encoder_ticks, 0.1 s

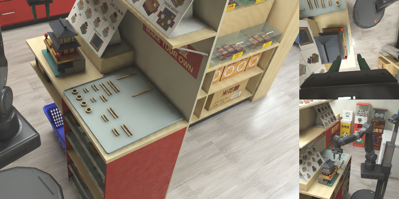R joints -43 26 70 -1 84 148, 469 289 305, 1 -1 -100, -96 26 -1, 50. Torso joints 487. Base. Camera -240 -1009 1179, 57 44 -69, 70 -70 12
1559,2340,2849,2039,3002,3736,50,487,0,0,2048

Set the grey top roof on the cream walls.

1518,2307,2892,2042,2994,3775,50,487,0,0,2048
